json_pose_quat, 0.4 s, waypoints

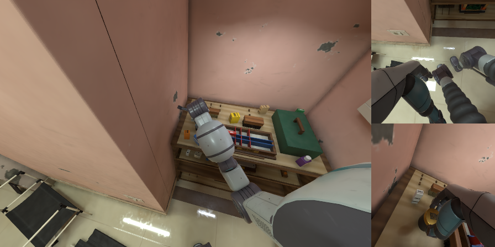R 671 -321 839, 0 0 -100, 64 -77 0, 47, tips 21 24 153, 34 91 155, 9 92 154. L 74 144 673, -78 -5 -63, -63 -3 78, 119, tips 21 14 152, 30 -130 154, 6 -130 154. Base. Camera 170 -28 1476, 62 -24 -75, -36 -93 0
{"right": {"position": [0.671, -0.321, 0.839], "rotation": [0.001, -0.940, -0.341, 0.000], "gripper": 0.047, "thumb": [0.021, 0.024, 0.153], "index": [0.034, 0.091, 0.155], "middle": [0.009, 0.092, 0.154]}, "left": {"position": [0.074, 0.144, 0.673], "rotation": [0.315, 0.654, -0.622, -0.294], "gripper": 0.119, "thumb": [0.021, 0.014, 0.152], "index": [0.030, -0.130, 0.154], "middle": [0.006, -0.130, 0.154]}, "base": [0.000, 0.000, 0.000]}

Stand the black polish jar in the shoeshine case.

{"right": {"position": [0.670, -0.323, 0.862], "rotation": [0.001, -0.942, -0.337, 0.000], "gripper": 0.033, "thumb": [0.022, 0.043, 0.150], "index": [0.033, 0.081, 0.153], "middle": [0.009, 0.083, 0.152]}}
